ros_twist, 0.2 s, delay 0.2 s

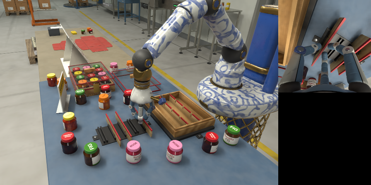R 582 62 39, 0 -1 -100, 100 -1 0, 21, tips 0 -19 146, 16 9 146, -16 9 146. Base. Camera 890 666 545, -38 -78 -49, -90 43 2

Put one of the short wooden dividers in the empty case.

twist: {linear: {x: 0.000, y: 0.000, z: 0.000}, angular: {x: 0.00, y: 0.00, z: 0.00}}
gripper: {position: 0.012}
thumb: {thumb_x: 0.000, thumb_y: 0.012, thumb_z: 0.000}
index: {index_x: -0.008, index_y: -0.005, index_z: 0.000}
middle: {middle_x: 0.010, middle_y: -0.005, middle_z: 0.000}
cmd_vel: {linear: {x: 0.000, y: 0.000}, angular: {z: 0.00}}
